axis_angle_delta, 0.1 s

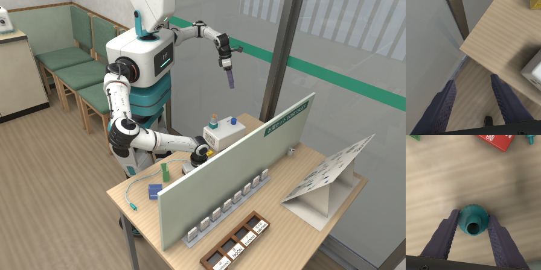R 432 -318 17, 0 0 -100, 74 67 0, 48. L 406 343 220, 28 8 -96, 28 -96 0, 59. Base. Camera 668 -1104 972, -22 76 -62, 95 31 5

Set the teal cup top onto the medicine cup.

right position: 0.0 0.0 0.0; rotation: 0.73 -0.51 -0.45 0.1; gripper: 4.1
left position: 0.0 0.0 0.0
base: 0.0 0.0 0.0
